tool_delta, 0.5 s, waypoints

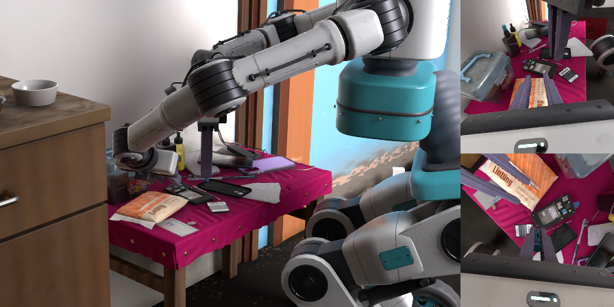R -43 627 1709, 0 100 0, -8 0 100, 13. L -127 625 1650, 25 57 78, 95 0 -30, 30. Base. Camera 706, 1 32 95, 100 -2 0

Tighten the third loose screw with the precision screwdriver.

R500501509501500550487 L500500500
